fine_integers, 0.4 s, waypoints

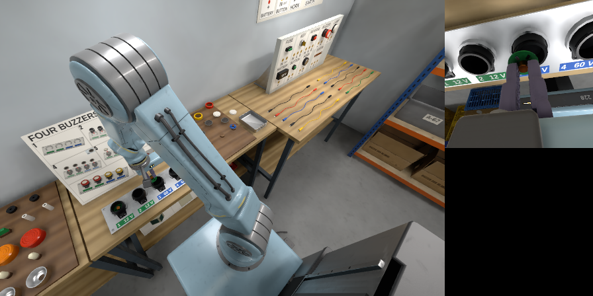R 444 126 873, -6 0 -100, 3 -100 0, 10. Base. Camera -1 135 1466, 49 -41 -77, -65 -76 0
44388,12551,87321,31358,498,-985,1008,0,0,0

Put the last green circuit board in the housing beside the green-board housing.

43488,19348,86217,31362,83,-132,36,2,-2,0
